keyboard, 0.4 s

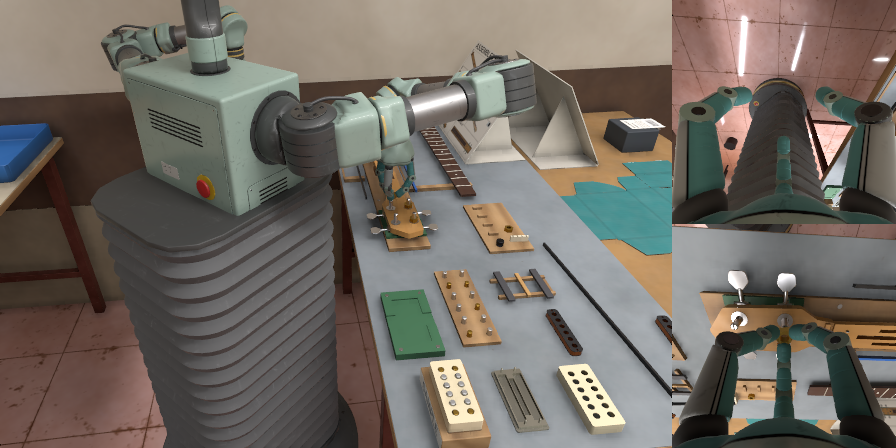R 126 623 1096, 0 100 0, 38 0 93, 14, tips 0 -14 146, 13 8 146, -13 7 146. L -283 521 1397, 1 100 0, 76 0 64, 80, tips 0 48 147, 42 -24 146, -41 -24 146. Base. Camera 709, -1 55 84, 100 2 0

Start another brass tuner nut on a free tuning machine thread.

R> a1 f1 w1 q9 x14 L> x1
